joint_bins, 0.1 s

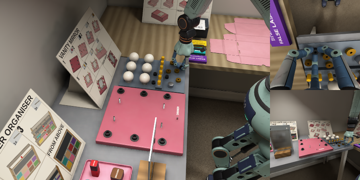R joints 34 38 114 11 21 -99, 347 -254 22, 0 -1 -100, 57 82 -1, 12, tips 0 -13 146, 13 8 147, -12 7 146. Torso joints 277. Base. Camera 407 822 841, 12 -72 -68, -99 -17 1

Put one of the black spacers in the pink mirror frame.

128 124 129 126 131 130 0 128 128 128 128 128 128 128 128 128 128 128 128 128
